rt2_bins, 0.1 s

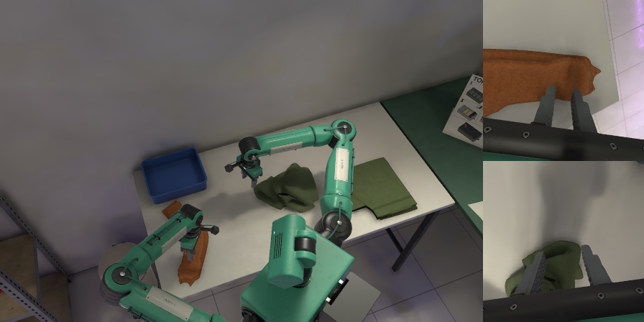R 484 -298 153, 0 1 -100, 98 -19 -1, 49. L 470 72 74, -14 25 -96, -44 85 29, 22. Base. Camera -149 489 1650, 39 -45 -80, -77 -64 -1

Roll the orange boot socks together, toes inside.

0 128 128 128 128 128 128 141 126 131 128 120 123 128 204 128 128 128
